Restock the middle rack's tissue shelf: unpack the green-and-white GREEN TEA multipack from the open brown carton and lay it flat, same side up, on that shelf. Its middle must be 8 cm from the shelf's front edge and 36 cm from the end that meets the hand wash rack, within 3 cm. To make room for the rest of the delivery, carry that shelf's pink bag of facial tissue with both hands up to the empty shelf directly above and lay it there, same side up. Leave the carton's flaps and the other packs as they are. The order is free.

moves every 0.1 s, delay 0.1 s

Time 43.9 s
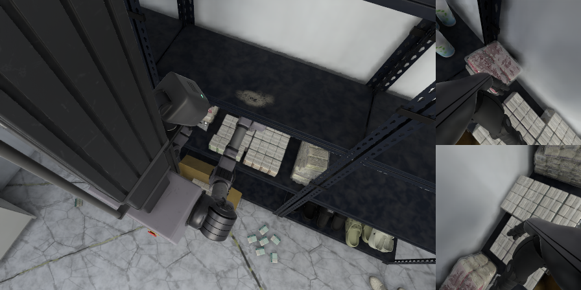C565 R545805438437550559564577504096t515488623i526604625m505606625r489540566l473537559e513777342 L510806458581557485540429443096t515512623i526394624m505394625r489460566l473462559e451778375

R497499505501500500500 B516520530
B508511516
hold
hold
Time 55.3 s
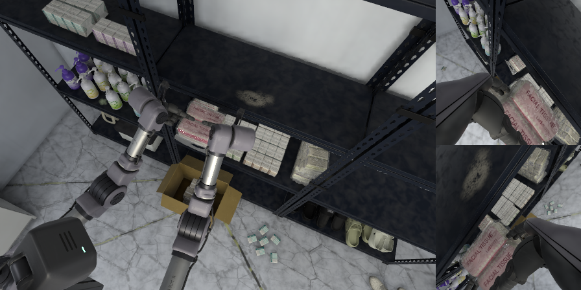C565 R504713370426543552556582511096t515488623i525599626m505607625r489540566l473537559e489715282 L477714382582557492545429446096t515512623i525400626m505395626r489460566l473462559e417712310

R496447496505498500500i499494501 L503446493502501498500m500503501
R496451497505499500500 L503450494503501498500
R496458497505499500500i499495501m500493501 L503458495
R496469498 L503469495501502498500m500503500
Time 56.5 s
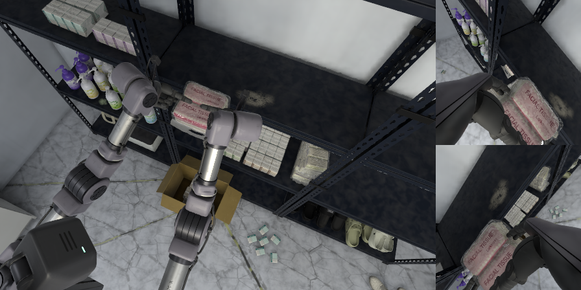C565 R504682367427540555558580518096t515488623i525600626m505607625r489540566l473537559e490693280 L477683380583556495543430443096t515512623i525399626m505394625r489460566l473462559e414683306

B533500500
B546500500
R497498502i500496501 Lm500502500 B556500500
B561500500
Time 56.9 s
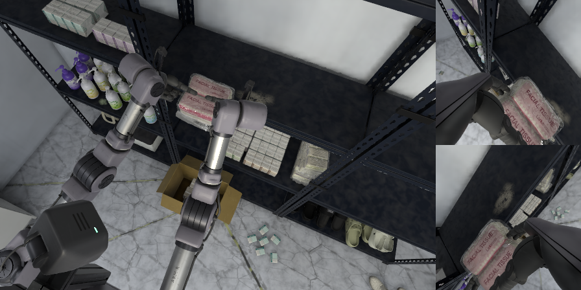C565 R510682381427540555558580518096t515488623i525600626m505607625r489540566l473537559e498693297 L483683394583555495543430443096t515512623i525399626m505394625r489460566l473462559e421683323

Rm500493501 B564500500
B562500500
Ri500496501 B559500499
Ri500497500 B551500499
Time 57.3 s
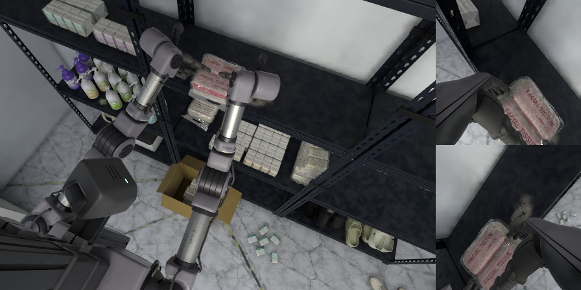C565 R520682403427540555558580519096t515488623i525600626m505607625r489540566l473537559e506693315 L493683415583555495543430442096t515512623i525399626m505394625r489460566l473462559e429683342

L503500498500501499500m500502501 B542500500
B528500500
B514500500
Ri500496501m500492501
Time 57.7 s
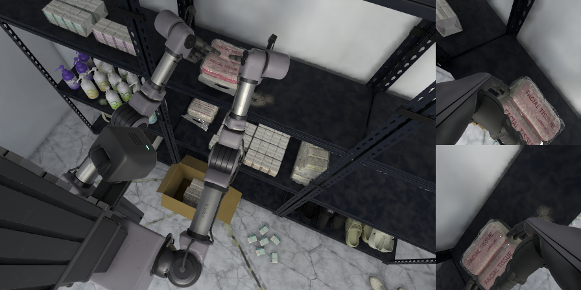C565 R527682419427540555558580519096t515488623i525600625m505607625r489540566l473537559e513693332 L501683432583556495543431442096t515512623i525399626m505393625r489460566l473462559e437683358

Ri499495502 L503500497
Ri499493502
Rm500492501
Ri499493501
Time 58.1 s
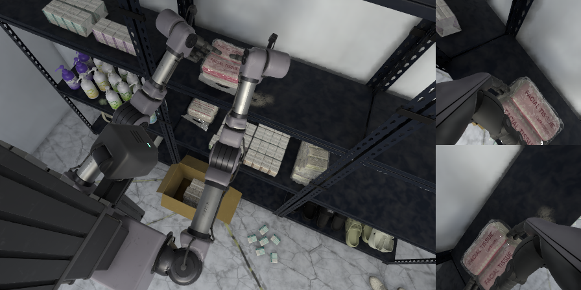C565 R528682420427540555557580518096t515488623i525600626m505607625r489540566l473537559e514693332 L501683432583556495543430442096t515512623i525399626m505393625r489460566l473462559e437683359

hold
Lm500503501
Rm500493502
hold
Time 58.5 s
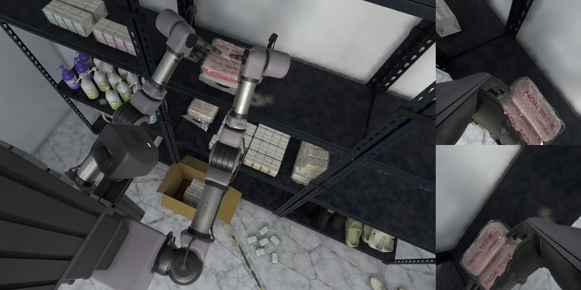C565 R528682420427540555558580518096t515488623i525598626m505606625r489540566l473537559e514693332 L501683432583556495543430442096t515512623i525399626m505393625r489460566l473462559e437683359

Lm500504501
Ri499494501
hold
R497501503 L504501499
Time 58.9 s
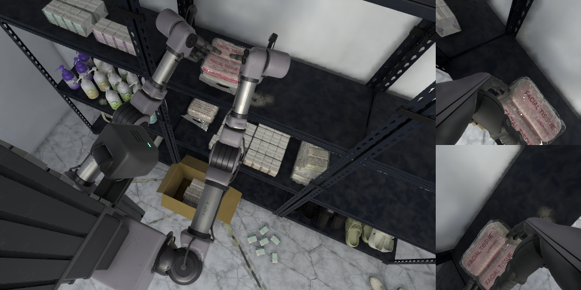C565 R528682420427540555558580518096t515488623i525598626m505606625r489540566l473537559e514693333 L501683432583556495543430442096t515512623i525399626m505393625r489460566l473462559e437683359

R497504504 L504503500m500505500
R498508505 L505508501
R498510506m500494501 L505511503
R499512506 L506513504
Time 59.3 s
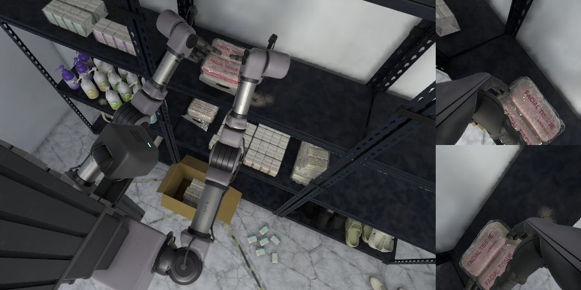C565 R528684421427540555558580518096t515488623i525597626m505606626r489540566l473537559e514694333 L501685433583556495543431442096t515512623i525399626m505393625r489460566l473462559e438684360

R499513507 L506513504
R499512507 L506513503m500505501
R498509505 L505510502
R498507504502499500500m500495501 L505506501
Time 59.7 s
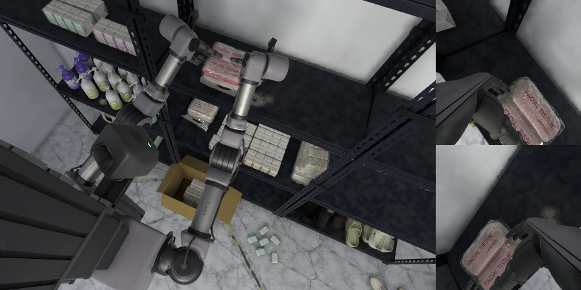C565 R529689423427540555558580518096t515488623i525597626m505605625r489540566l473537559e514698333 L502691435583556495543431442096t515512623i525399626m505394625r489460566l473462559e438688361

R497505503m500496501 L504504500
Rm500497501 Lm500504502
R496500502m500498501
Rm500499501 Lm500503501
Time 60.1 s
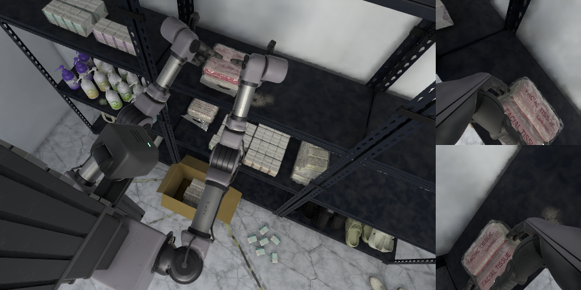C565 R530691423427540556558579519096t515488623i525597626m505603626r489540566l473537559e514700334 L502693436583556495543431442096t515512623i525399626m505395625r489460566l473462559e438689361

hold
Rm500499500 Lm500502501
Rm500499500 Lm500502501
R498500501m500500501 L502500498
R500500499m500500501 L499499499
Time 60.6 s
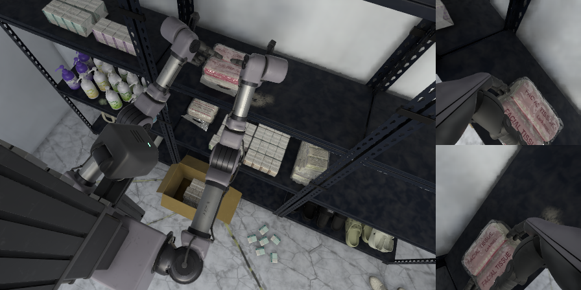C565 R530691423427540556558579519096t515488623i525598626m505604625r489540566l473537559e514700334 L502693436583556495543431442096t515512623i525399626m505394626r489460566l473462559e438689361

R504499497m500500501 L495499501
R507499495m500501500 L492499503m500501500
R511498494 L488499505
R514496492 L485496506501500499500m500498499
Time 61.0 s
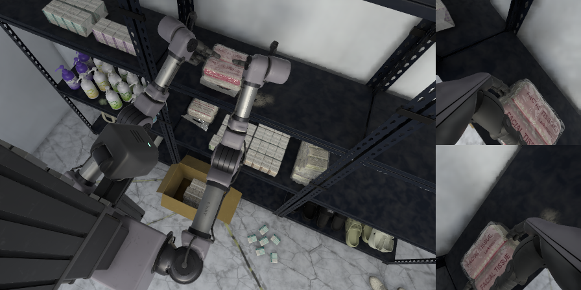C565 R532691422427540555558579520096t515488623i525596626m505605626r489540566l473537559e515700333 L500693437583555495543430442096t515512623i525402626m505396626r489460566l473462559e438692362

R515491492502500499500 L485492505503500499500
R511488492503501497500i501507499m500501499 L488489503505499500500i501491498
R507482493504501495500i501511498 L491483500509498500500i501488497m500499500
R504477494505502494500i501512498 L494478498512497500500i501488497
